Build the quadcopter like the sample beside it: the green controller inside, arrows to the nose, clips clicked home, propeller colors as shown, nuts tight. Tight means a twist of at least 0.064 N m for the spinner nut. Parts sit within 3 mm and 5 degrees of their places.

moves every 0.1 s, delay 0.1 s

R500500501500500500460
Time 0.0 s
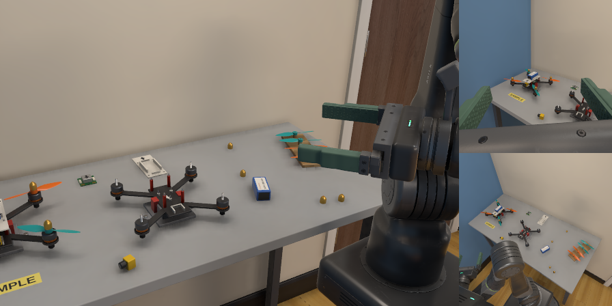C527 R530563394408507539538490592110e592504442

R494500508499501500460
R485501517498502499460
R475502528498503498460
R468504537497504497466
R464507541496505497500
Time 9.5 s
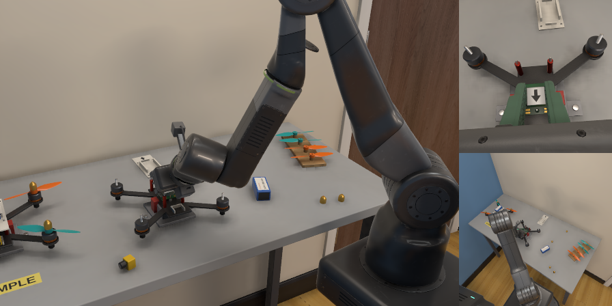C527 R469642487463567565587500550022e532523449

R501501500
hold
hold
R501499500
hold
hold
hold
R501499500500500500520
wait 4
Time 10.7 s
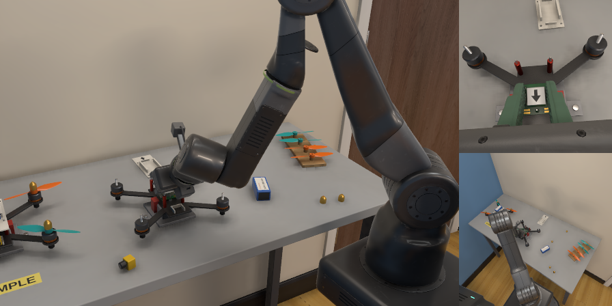C527 R469642487463567565587500550036e532523449

hold
hold
R501495500
R501489500
R500483496498503501500
R499480491495507501500
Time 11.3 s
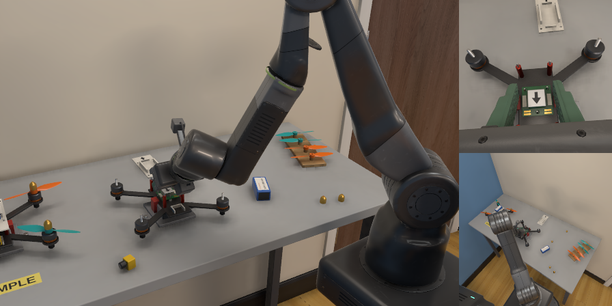C527 R469639487463567564587500549042e533522449

R498482483491514502500
R496487476487520503500
R495493468483525503500
R494499462479529503500
R493505455475534504500
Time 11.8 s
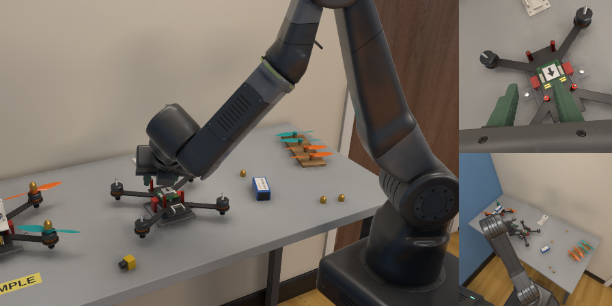C527 R466632474481580556598512515042e539518439

R491509451473538505500
R489513447473539504500
R488516447473538504500
R489519452476533504500
R490520460481527503500
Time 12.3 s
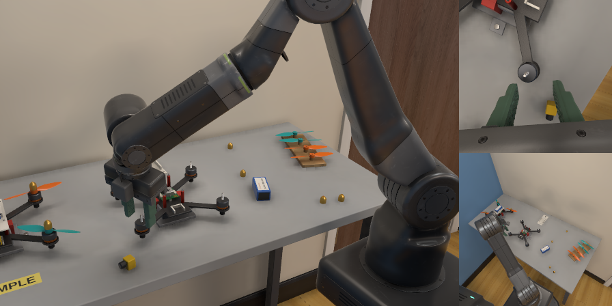C527 R460639447500599517582509444042e533523433

R493518472488518502500
R496515483493509501500
R499508493497504501500
hold
hold
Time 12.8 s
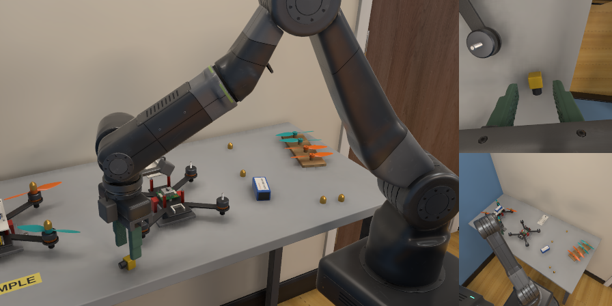C527 R457647435500600500566500425042e527527432

hold
R501507500500498500500
R500514500500496500500
R500515500500496500500
R501513500500497500500
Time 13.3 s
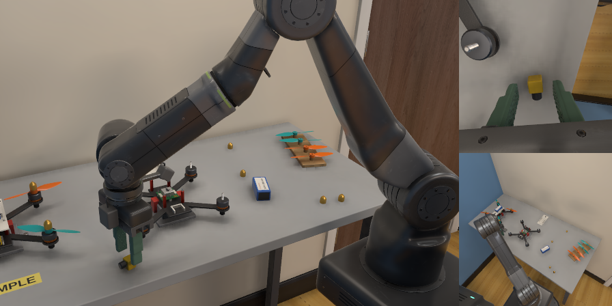C527 R457651435500600500570500428042e525529431

R501509500
R500504500
R501501500
hold
hold
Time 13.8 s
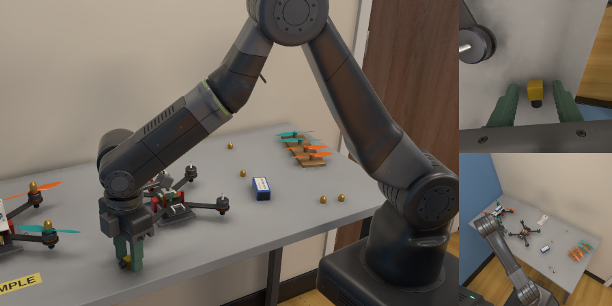C527 R457654435500600500571500429042e523530431

hold
R501499500500500500460
R501499500500500500460
R500499500500500500460
R500500500500500500466
R501500501
hold
R501496500
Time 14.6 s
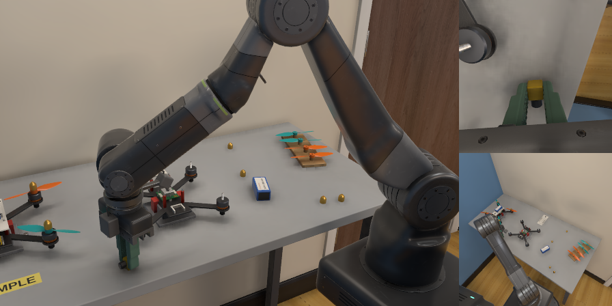C527 R457654435500600500571500429018e523530431

R501490500
R502480503500498501500
R505469508500493500500
R511464518500483500500
R517465530500470500500
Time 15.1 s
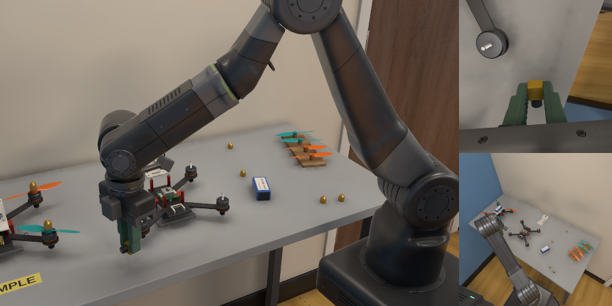C527 R458644438500600500576500435018e528526432

R522472539500462500500
R523482541500459500500
R523491541500458500500
R523498540500458499500
R521505538501460500500
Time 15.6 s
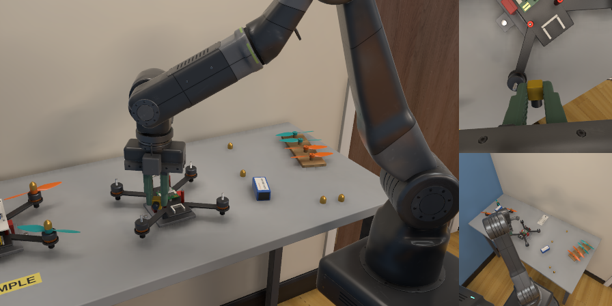C527 R470633459500600499600500503018e540517443

R519512534501465500500
R515517526501474500500
R509519515500485500500
R504514506500494500500
R502506502
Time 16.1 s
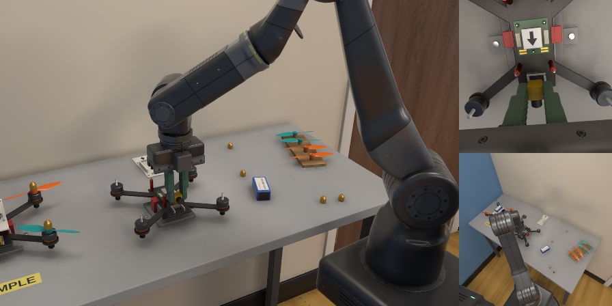C527 R477641473500600500587500549018e540518450

hold
hold
hold
R501500499
R502502498499499500500
R502504499
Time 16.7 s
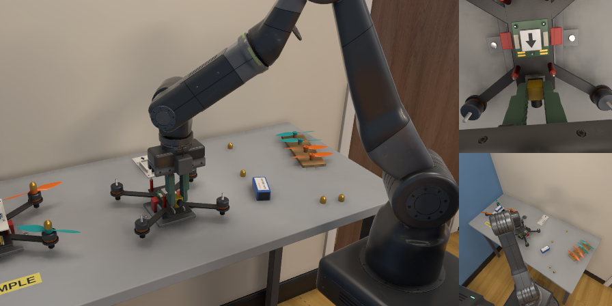C527 R477642473500600500587500550018e539518450

R501504500
R501504500
R501505500
R501505500
R501505500
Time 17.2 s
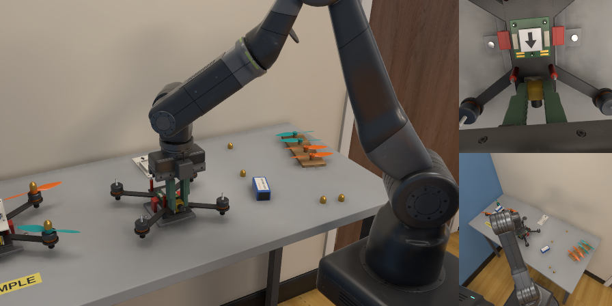C527 R477645473501600499586500550018e537520450

R501507500
R501509500
R501512500
R501514500
R501515500
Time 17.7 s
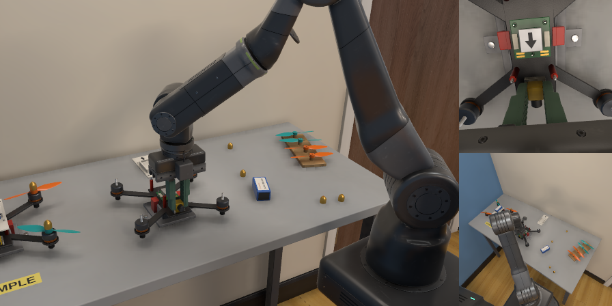C527 R477645473500600499586500550018e536520450

hold
R499501501500500500500
R500501500
hold
R500501500499500500500
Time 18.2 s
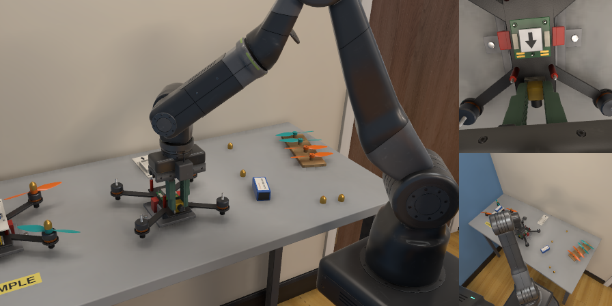C527 R477645473500600500586500550018e537520450

hold
hold
R501500500500500500500
hold
hold
hold
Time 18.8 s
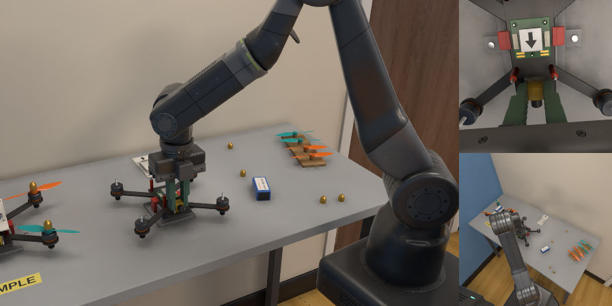C527 R477645473500600500586500550018e537520450

hold
R501499500
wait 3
R501499500500500500540
R501499500500500500540
R501499500500500500540
R501499500500500500540
R501499500500500500540
R501500500500500500523
hold
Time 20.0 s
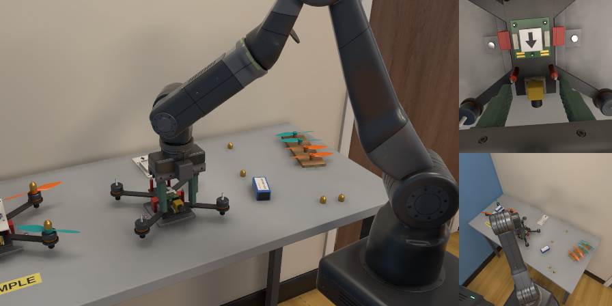C527 R477645473500600500586500550058e537519450

hold
hold
hold
R501495500499500500500
R501482500
R499472507499501500500
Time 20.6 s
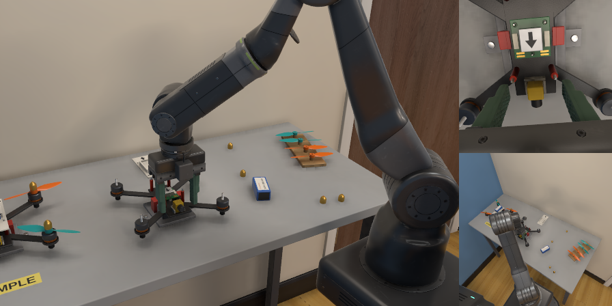C527 R477645472500600500586500550064e537519450

R492473526
R484482546
R479493557500499500500
R478501560
R478506561
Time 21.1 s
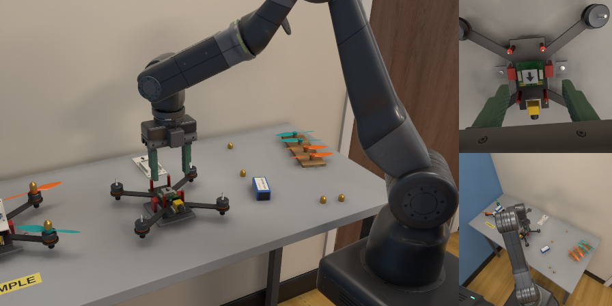C527 R470634490500600499587500550064e537520458

R478509560
R479513559501499500500
R480516557
R482518550
R486518540
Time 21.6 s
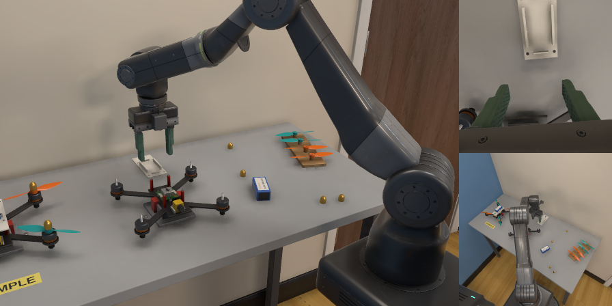C527 R457640522501600499586500551064e522536476

R491516527
R495513517
R498506507
hold
hold
